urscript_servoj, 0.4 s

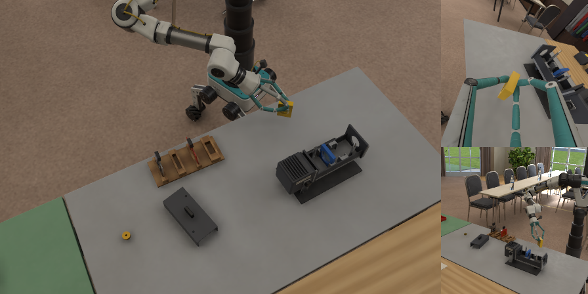R joints -30 61 8 125 61 -32 82, 516 -355 110, 70 41 -59, 51 -86 0, 12, tips 0 -19 199, 4 8 196, -5 8 196. Torso joints 425. Base. Camera 959 -1159 1291, -36 38 -85, 75 66 -3
servoj([-0.5242, 1.0569, 0.1483, 2.1774, 1.0706, -0.5518, 1.4270])
rq_move(237)
set_thumb([0.000, -0.019, 0.199])
set_index([0.004, 0.008, 0.196])
set_middle([-0.005, 0.008, 0.196])
set_torso([0.425])
set_base([0.000, 0.000, 0.0000])

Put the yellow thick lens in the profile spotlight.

servoj([-0.1296, 0.8145, -0.0488, 2.1273, 0.5967, -0.8626, 1.8326])
rq_move(255)
set_thumb([0.000, 0.004, 0.191])
set_index([-0.009, -0.007, 0.188])
set_middle([0.010, -0.008, 0.188])
set_base([0.000, 0.000, -0.0001])
